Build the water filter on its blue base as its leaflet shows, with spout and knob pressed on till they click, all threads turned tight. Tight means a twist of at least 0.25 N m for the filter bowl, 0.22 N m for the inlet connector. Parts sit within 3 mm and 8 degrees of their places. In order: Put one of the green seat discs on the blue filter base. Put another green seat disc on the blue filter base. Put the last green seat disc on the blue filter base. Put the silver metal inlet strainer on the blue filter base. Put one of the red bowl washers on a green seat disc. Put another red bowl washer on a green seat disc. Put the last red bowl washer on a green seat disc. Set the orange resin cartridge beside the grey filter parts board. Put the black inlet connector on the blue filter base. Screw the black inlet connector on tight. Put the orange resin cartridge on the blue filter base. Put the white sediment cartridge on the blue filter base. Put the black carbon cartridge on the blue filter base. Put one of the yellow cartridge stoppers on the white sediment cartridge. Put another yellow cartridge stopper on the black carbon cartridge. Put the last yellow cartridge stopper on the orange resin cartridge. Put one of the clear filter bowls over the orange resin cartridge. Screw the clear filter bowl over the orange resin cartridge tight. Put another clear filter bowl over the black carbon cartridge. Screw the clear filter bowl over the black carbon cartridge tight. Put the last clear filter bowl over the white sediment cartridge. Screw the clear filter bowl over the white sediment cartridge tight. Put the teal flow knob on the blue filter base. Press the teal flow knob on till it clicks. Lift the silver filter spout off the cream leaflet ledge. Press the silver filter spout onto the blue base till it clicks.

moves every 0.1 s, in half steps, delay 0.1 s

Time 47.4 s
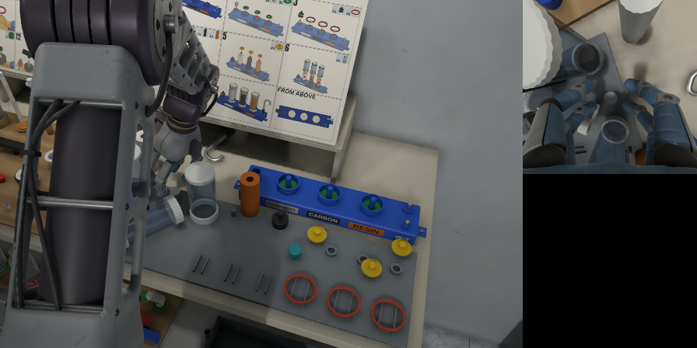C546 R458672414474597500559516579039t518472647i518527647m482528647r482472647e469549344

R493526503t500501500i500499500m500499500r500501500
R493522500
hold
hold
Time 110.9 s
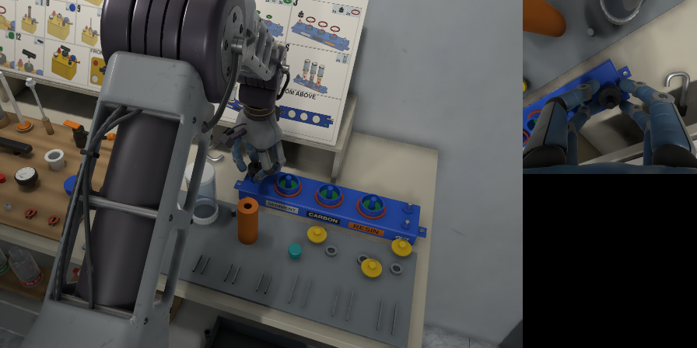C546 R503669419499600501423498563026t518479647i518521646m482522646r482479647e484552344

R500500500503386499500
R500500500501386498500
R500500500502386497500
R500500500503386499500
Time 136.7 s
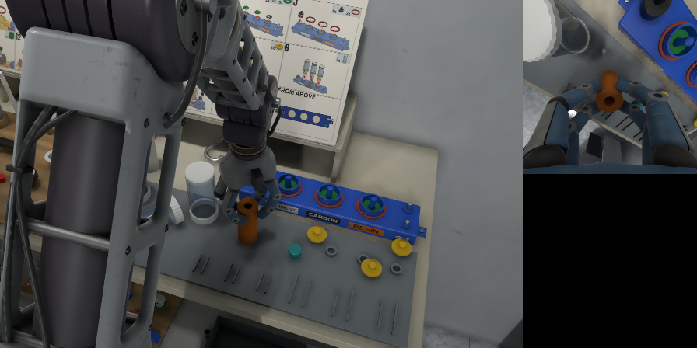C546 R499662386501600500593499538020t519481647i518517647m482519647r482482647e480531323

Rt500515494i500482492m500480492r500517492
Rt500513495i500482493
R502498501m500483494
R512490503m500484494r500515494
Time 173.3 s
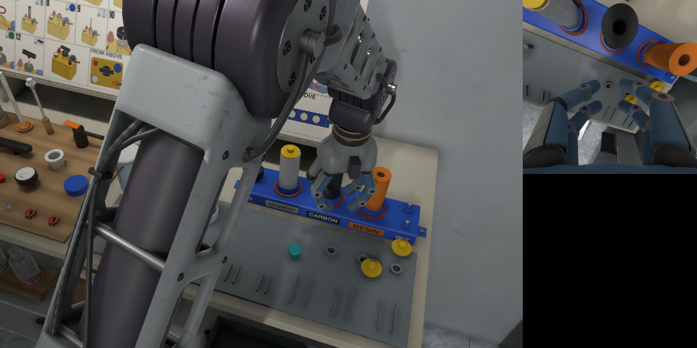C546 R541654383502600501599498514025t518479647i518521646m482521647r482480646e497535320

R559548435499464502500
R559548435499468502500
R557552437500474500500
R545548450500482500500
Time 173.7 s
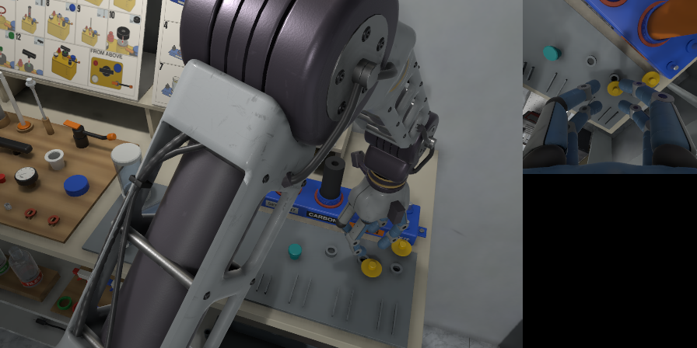C546 R553664368500600500592499538025t518479647i518521646m482521647r482480646e506537317

R529542468
R514528485498496499500
hold
R500502500
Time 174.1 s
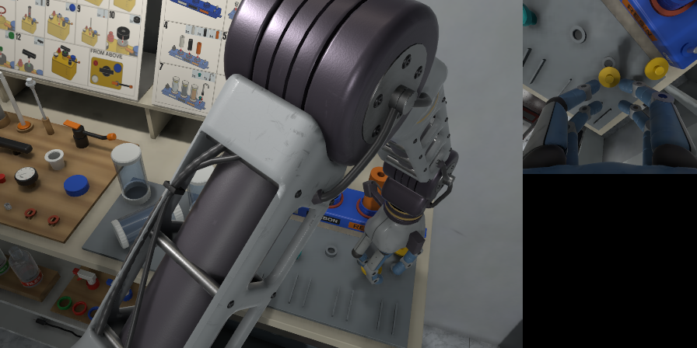C546 R559672362500600500589500545025t518479647i518521646m482521647r482480646e513540316

hold
hold
R499506502
R499516502502502501500
R499524502
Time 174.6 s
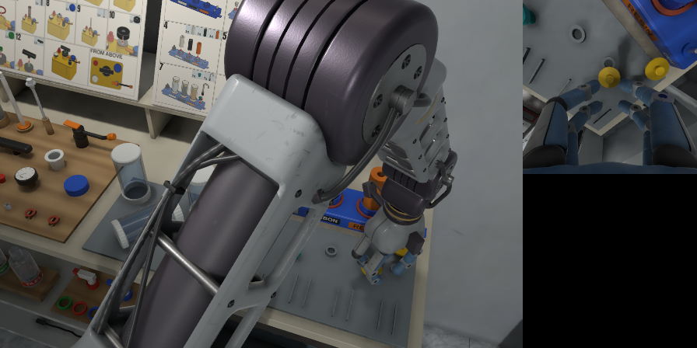C546 R558673362500600500590500544025t518479647i518521646m482521647r482480646e514541317

R500528500
R500520500
R500508500
hold
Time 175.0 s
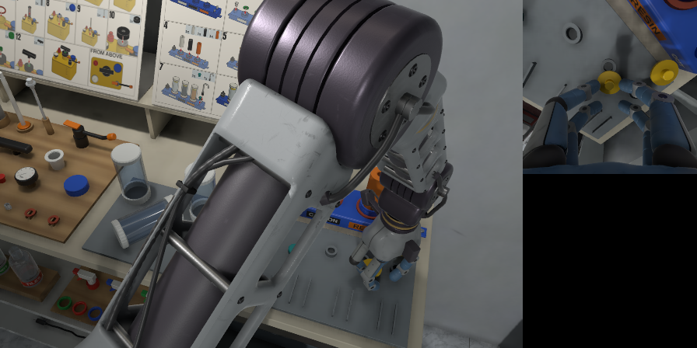C546 R558677362500600500590500544025t518479647i518521646m482521647r482480646e515543318

Rt501500500i500500501
Ri500501501m500499500
Rt500504500i500497500m500496500r500503500
Rt500505500i500495500m500495500r500504500
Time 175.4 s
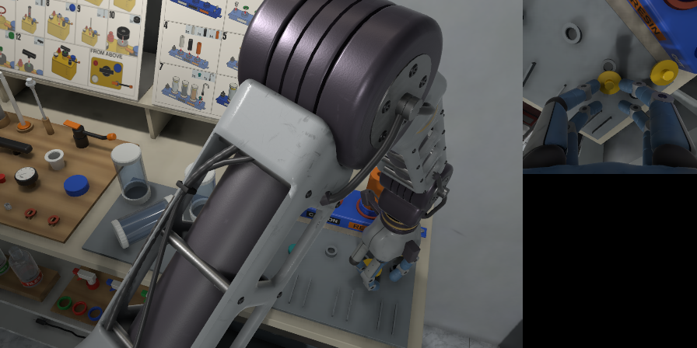C546 R558678362500600500590500544025t519479646i518521646m482520647r482480646e515543318

Rm500495500
Rt500505500i500495500m500494500r500504500
Rt500500499i500500499m500494500r500504500
Rm500494500r500504501
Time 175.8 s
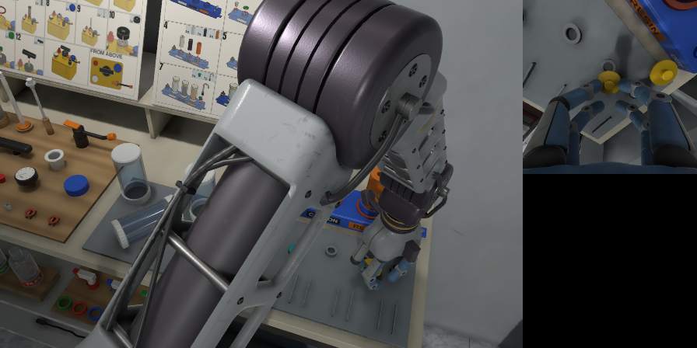C546 R558677362500600501590500544021t518483647i518519647m482514647r482484646e515543318

Rm500494500r500504501
Rt500499500m500494499r500505500
Ri500501501m500494500r500506500
Rt500498501r500506500
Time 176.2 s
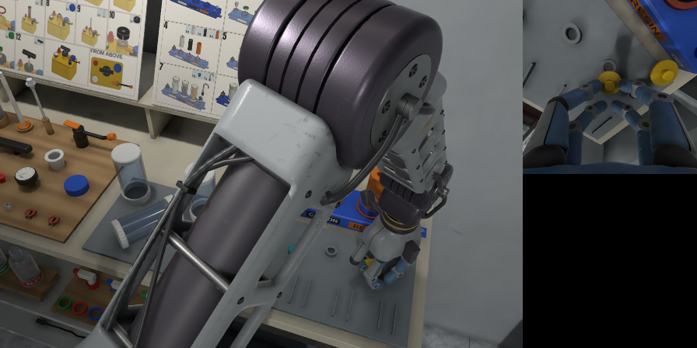C546 R558678362500600500590500544021t518482646i518520646m482507647r482489647e515543318

Rr500506500
Rt500506498i500490497m500490495r500511495
Rt500514495i500480493m500480489r500520489
Rt500519492i500473488m500473483r500526483
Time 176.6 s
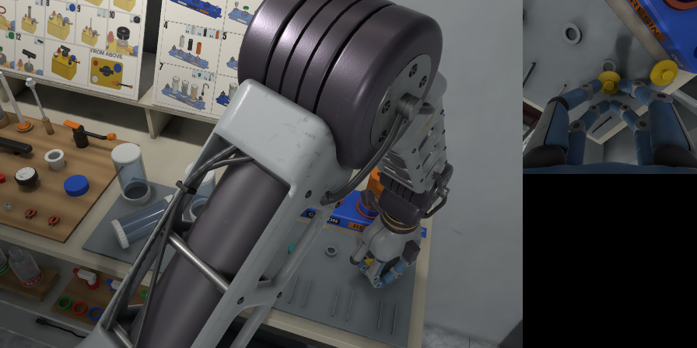C546 R558677362500600501590500544021t518482646i518519646m482505647r482493647e515543318

R500488500r500525484
R499466502r500524485
R493438515
R484414535500504500500
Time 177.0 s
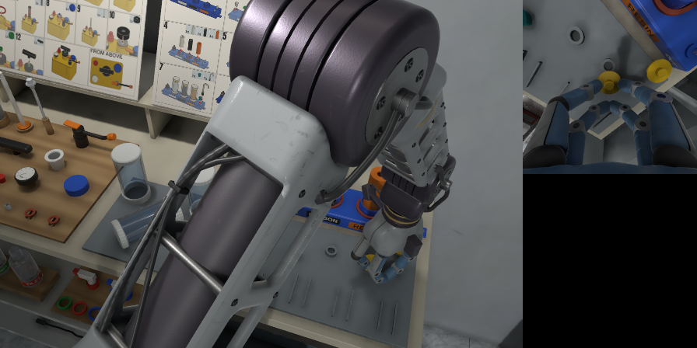C546 R558672363500600500590500544021t518482646i518519646m482504646r482494646e514542317

R474408557500510500500
R466416575500514500500
R460428588500518500500
R460436593500520500500
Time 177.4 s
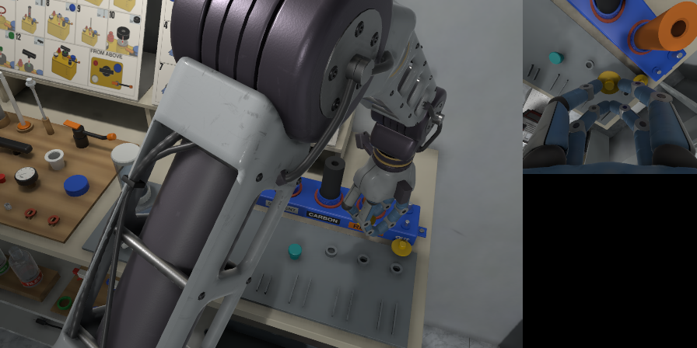C546 R552654377501600501593499536021t518483646i518519646m482504646r482494646e505536316

R457446593500520500500
R456454595500518500500
R465478577500512500500
R477510549500506500500
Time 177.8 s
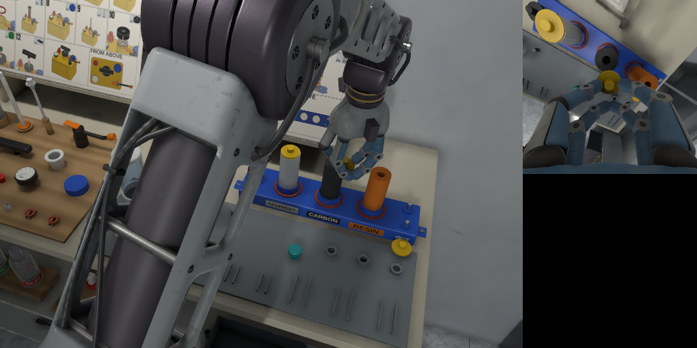C546 R543642399501600500598499522021t518483646i518519646m482504646r482494646e499539326

R490516524
R496510510
hold
hold
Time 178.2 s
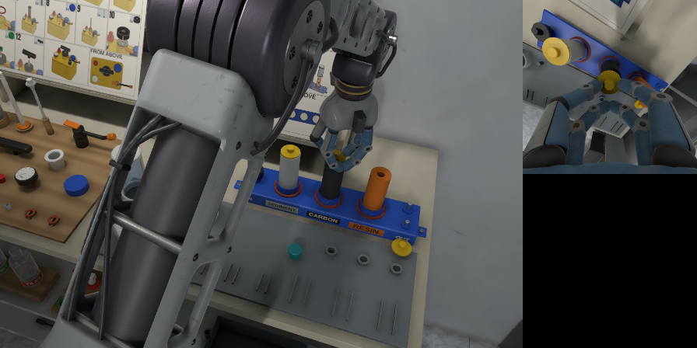C546 R541645402501600500598499521021t518483646i518519646m482504646r482494646e498541328

hold
hold
R502500501502500501500
R503504502
R502506501
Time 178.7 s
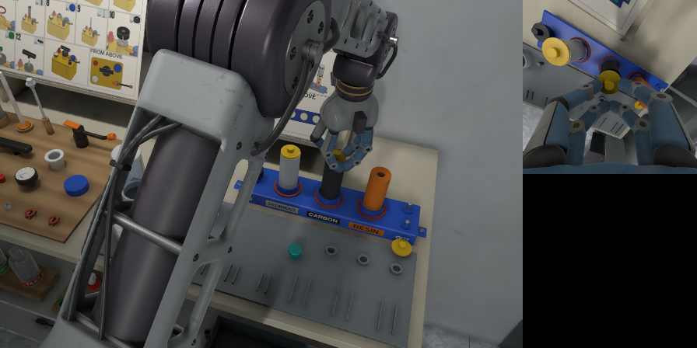C546 R542645402501600501598499521021t518483646i518519646m482504646r482494646e499541328

R500510500
R498510499
R500512500
R500510500
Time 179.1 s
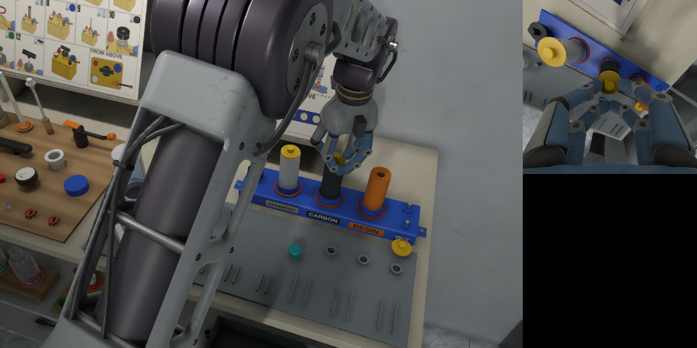C546 R542647402501600501598499521021t518483646i518519646m482504646r482494646e499542328

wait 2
Rm500475485
Rt500516494i500477491m500480489r500519489
Rt500507497i500488496m500496496r500504496
Rt500499500i500498500m500512500r500489500
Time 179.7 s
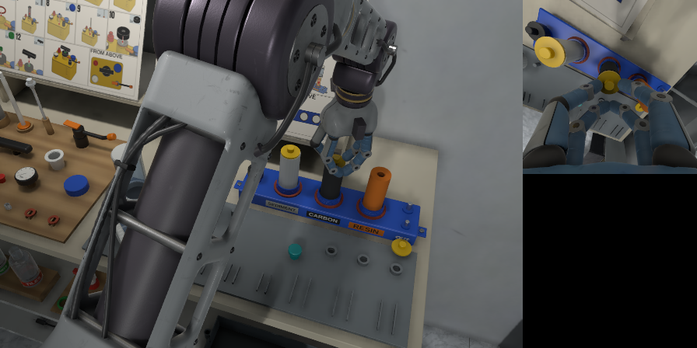C546 R542648402501600501598499521021t518483646i518519646m482504646r482494646e499542329

Rt500497501i500501500m500516501r500486501
Rt500497500
hold
hold
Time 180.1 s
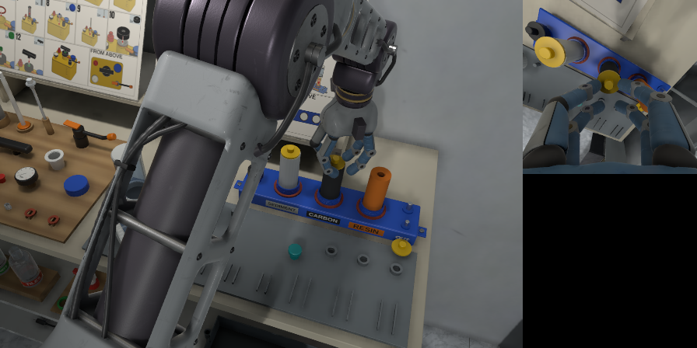C546 R542648402501600501598499521024t518480647i518520647m482518647r482481647e499542329

Rr500499500
hold
hold
R503488495
R509474485497502501500
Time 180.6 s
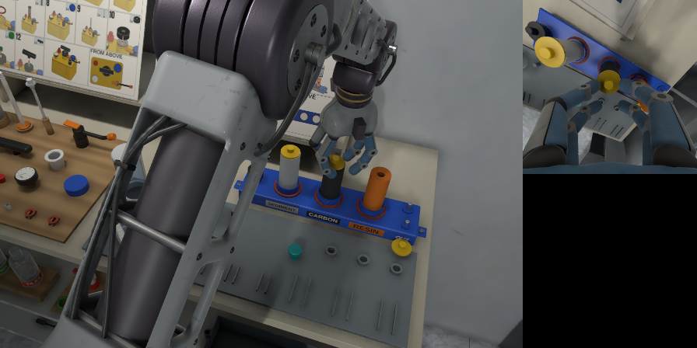C546 R542647402501600501598499521025t518479646i518520647m482520647r482480647e499542328

R523474458495510501500
R539486428490522501500
R554502416486530501500
R562524418481536500500
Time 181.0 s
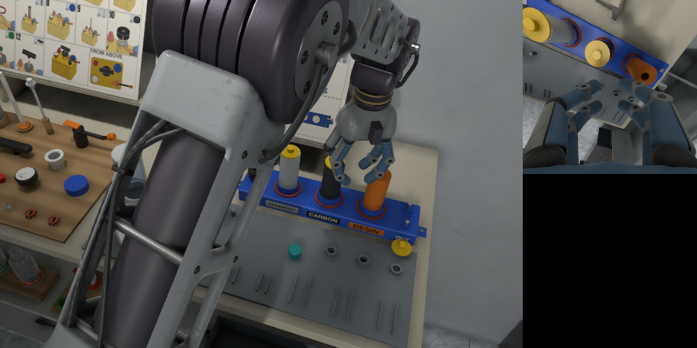C546 R548643390500600496599501510025t518479646i518520647m482520647r482480647e501539324

R567550433481536500500
R570574451484532500500
R568588469487526499500
R564590480489520498500
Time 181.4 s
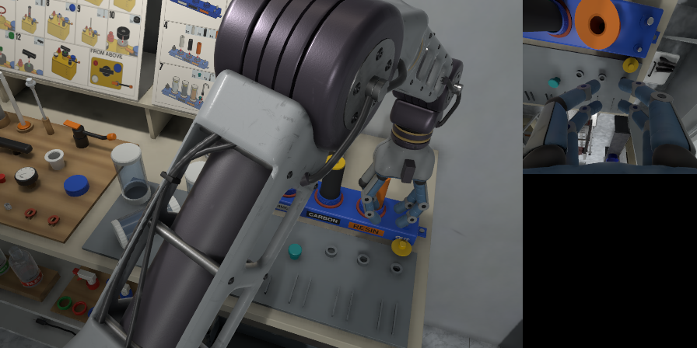C546 R562656377496599484599501484025t518479646i518520647m482520647r482480647e511544324

R551578489494512499500
R535558493497506501500
R516530496
R505512499
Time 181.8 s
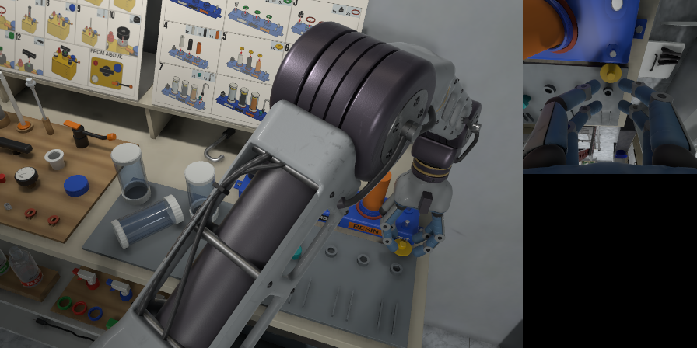C546 R572671374494598480597501476025t518479646i518520647m482520647r482480647e521557329

hold
hold
R499508502501500498500
R499520502
R498524499499498497500
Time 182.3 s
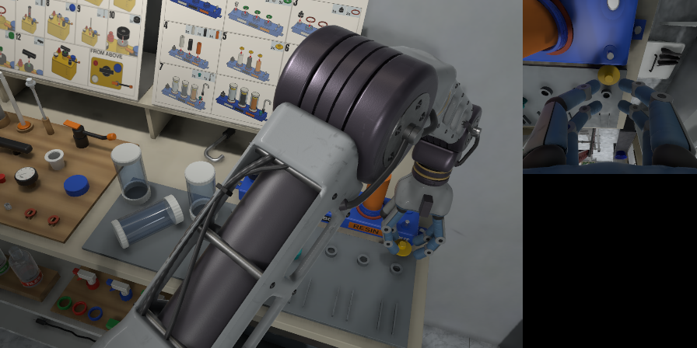C546 R572672374495598480597500476025t518479646i518520647m482520647r482480647e522558329

R498522499
R500514500500500500500
hold
R500500500
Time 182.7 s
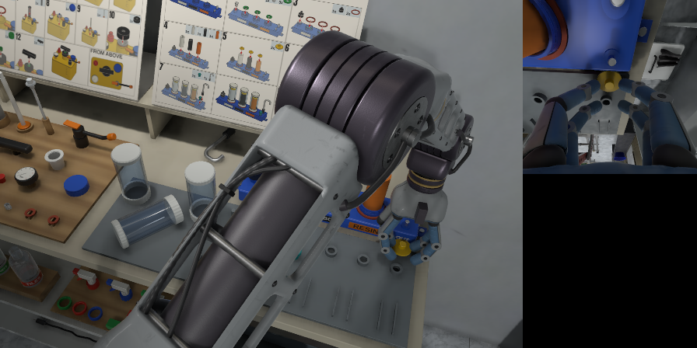C546 R572676374496598480597499477025t518479646i518520647m482520647r482480647e523560330

hold
Rt500501501i500498500m500497500r500502500
Rt500504501i500495500m500494500r500505500
Rt500505500r500505500
Rt500506500i500499500m500494500r500505500
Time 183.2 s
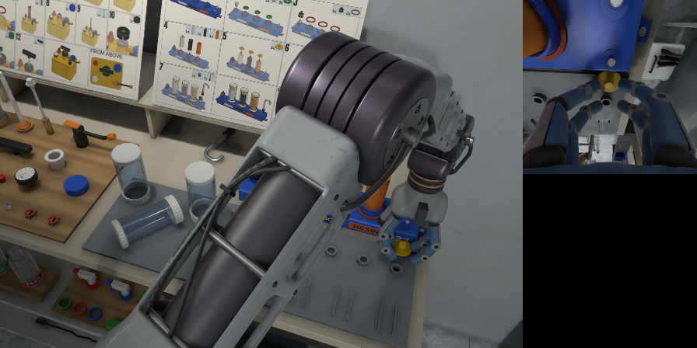C546 R572676374496598480597499477022t518481647i518519647m482517647r482482647e523560330

Rt500501500m500494500r500506500
Rm500494500r500505500
Rm500494499r500506499
Rt500501499m500494499r500506499
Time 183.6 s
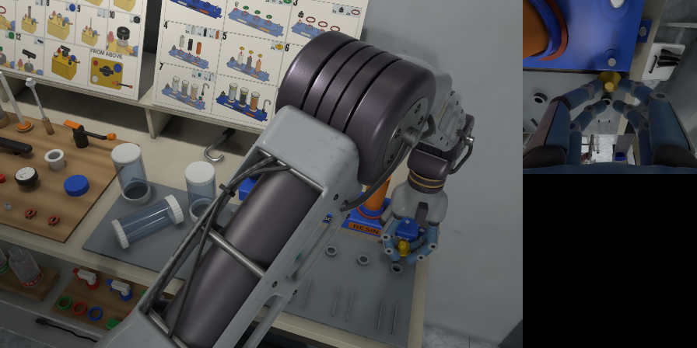C546 R572676374496598480597499477021t518482647i518519647m482510647r482488647e523560330

Rm500495500r500505500
Rr500504500
Rt500504498i500495498m500496498r500503498
Rt500511496i500485494m500487492r500513493
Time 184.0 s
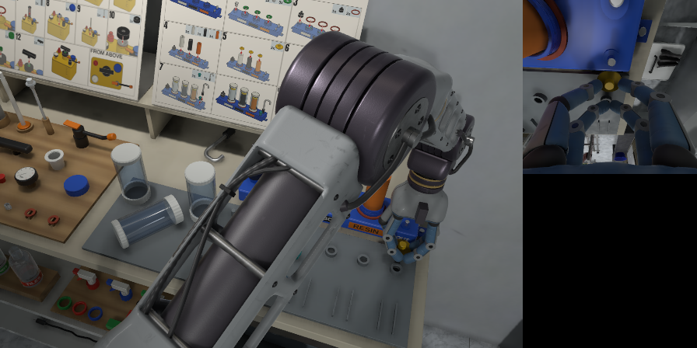C546 R572676374496598480597499477021t518482646i518520647m482505647r482493646e523560330

Rt500517493i500475490m500478487r500521488
Rt500520491i500472487m500476485r500524486
R500498500m500477486
R500482500r500523487
R500458500
R498428503500496500500
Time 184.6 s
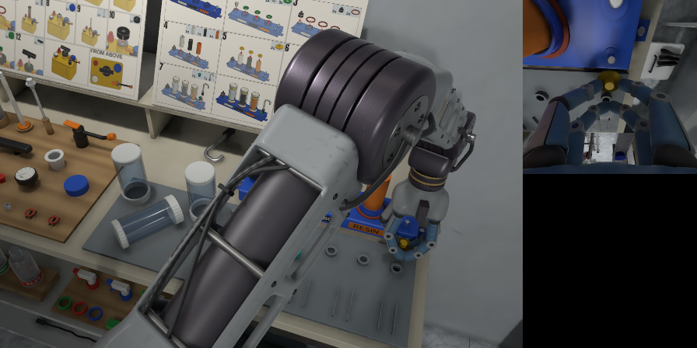C546 R572672374496598480597499477021t518483647i518519647m482504645r482494645e522558329

R498404508500490500500
R494390513500486500500
R491390523500482500500
R480406540500472500500
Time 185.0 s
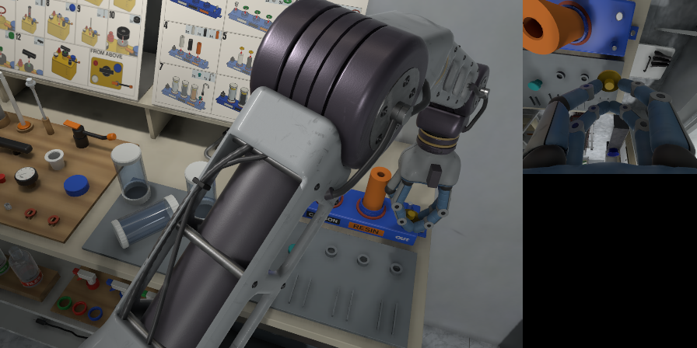C546 R571652376498598480599499485021t518483647i518519647m482504645r482494645e517551326

R473430556499462502500
R465464568499460502500
R463494571500462500500
R473516556500474500500
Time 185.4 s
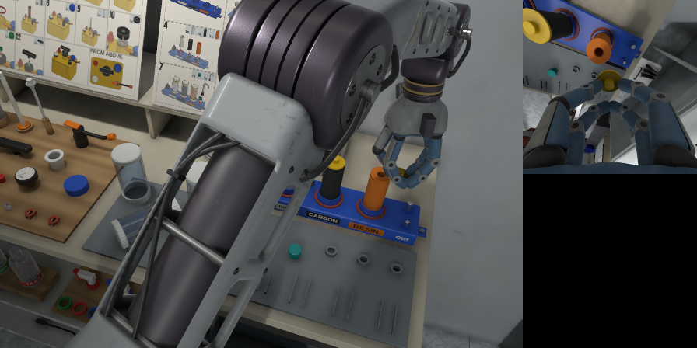C546 R565640389503598480599499512021t518483647i518519647m482504645r482494645e511549328

R485526533
R494518513500498500500
R497506505
hold
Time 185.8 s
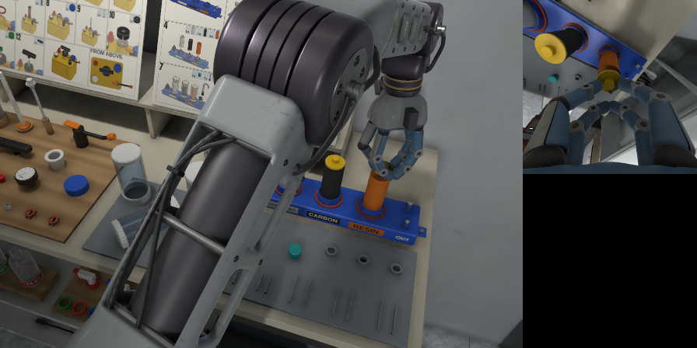C546 R562644395505598480598500521021t518483647i518519647m482504645r482494645e509553334

R500500500
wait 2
R500502500501500498500
R500506500
R498508499t500514495i500479492m500484492r500516492
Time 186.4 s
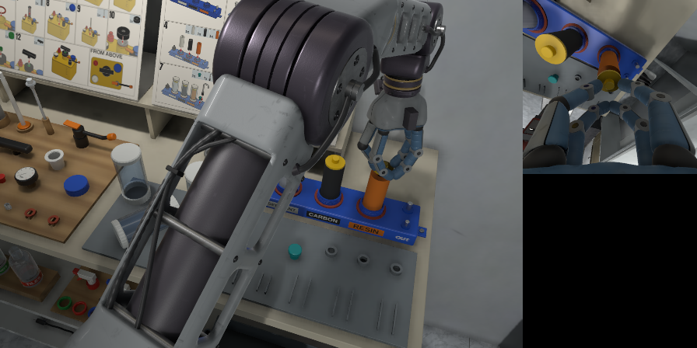C546 R562644395505598480598499520021t518483647i518519647m482504645r482494645e509553334

R498510499t500509497i500486495m500490496r500509496
R500510500
R500512500m500490495
R500508500
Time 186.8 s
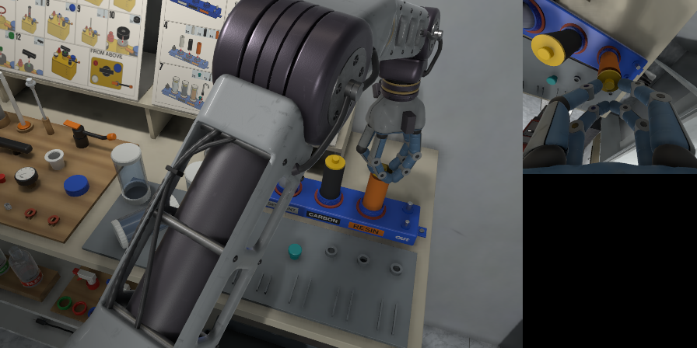C546 R562646395505598480598499521021t518483647i518519647m482505646r482493646e509553334

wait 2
Ri500487495m500491495r500509496
Rt500501499i500495498m500502499r500498499
Rt500488500i500509499m500521501r500480501
Rt500480500i500518500m500532501r500470501
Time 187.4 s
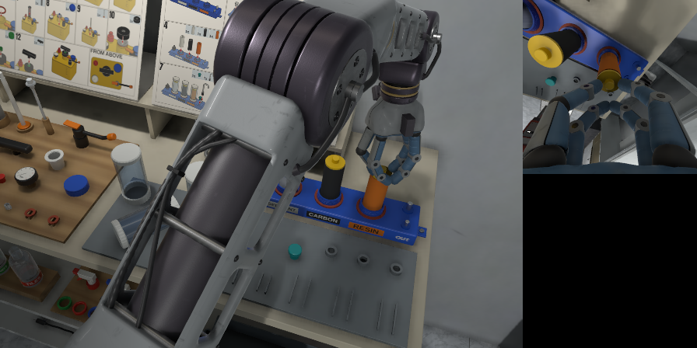C546 R562647395505598480598499521021t518482647i518519647m482505646r482493645e509553334

Rt500481500i500520500m500530501r500472501
Ri500513500m500518500
hold
hold
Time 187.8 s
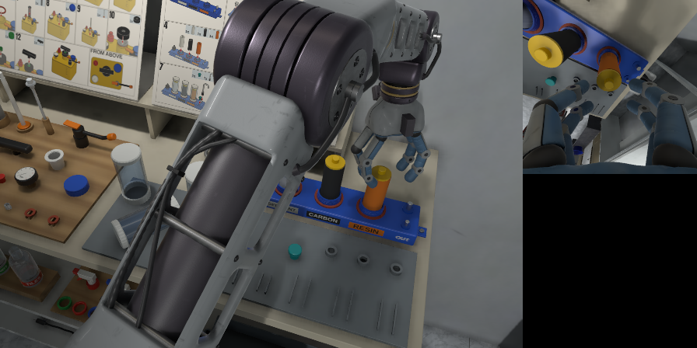C546 R562647395505598480598499521058t518462647i518537646m482536647r482464647e509553334

hold
hold
R499496502
R492480502500498500500
R479466504501492503500
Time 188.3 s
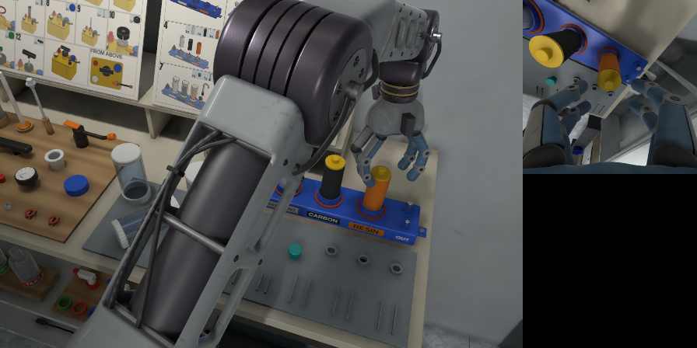C546 R562645396506598480598499521061t518461646i518538646m482538647r482462646e509552334

R452464506501474505500
R431474505500454507500
R421482503501440510500
R421494503502434513500
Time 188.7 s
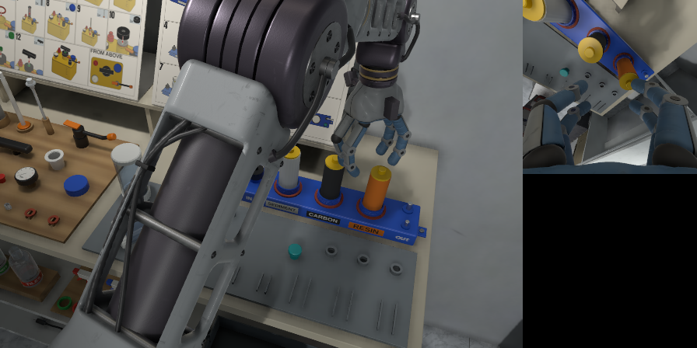C546 R548639397506598483586503550061t518461646i518538646m482538647r482462646e500545331

R423498502502430513500
R429502501503428511500
R432504500503428511500
R433504501501426510500
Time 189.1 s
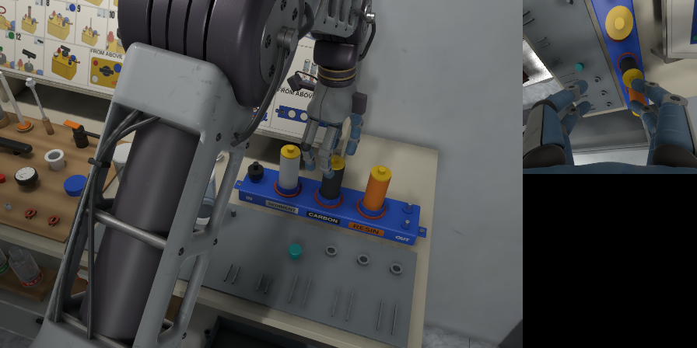C546 R534639398506599487553507584061t518461646i518538646m482538647r482462646e494539328

R435504503501426510500
R435506503501426510500
R434508500501424510500
R434508500502424508500
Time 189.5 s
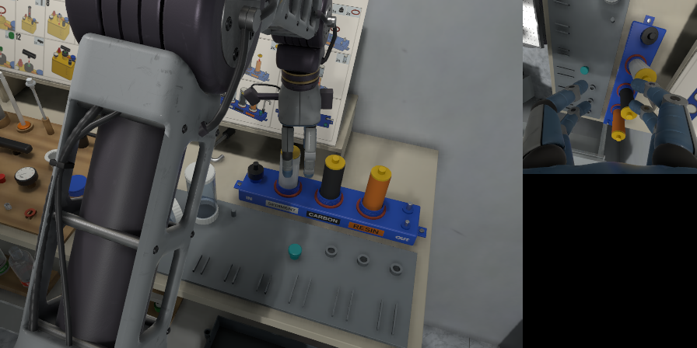C546 R520641398505599491499509600061t518461646i518538646m482538647r482461646e487535326

R435506503504426509500
R433506501502426508500
R432508500503426507500
R429508501503428507500
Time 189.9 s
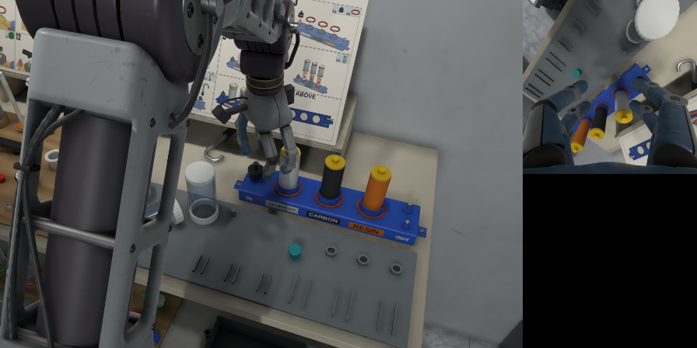C546 R505642399503600495444506583061t518461646i518538646m482538647r482461646e481532324

R426508502503430507500
R422510501504432505500
R420510500502438504500
R423510500502448504500
